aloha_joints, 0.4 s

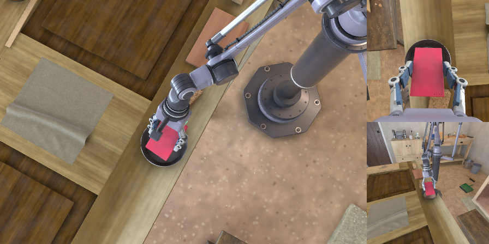R joints -15 46 137 14 70 148, 570 212 82, 28 32 -91, 71 -71 -3, 72. Camera 552 401 1226, -3 -19 -98, -98 18 0
[-0.265, 0.807, 2.383, 0.251, 1.215, 2.582, 0.68]

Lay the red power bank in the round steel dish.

[-0.266, 0.884, 2.445, 0.243, 1.228, 2.583, 0.54]
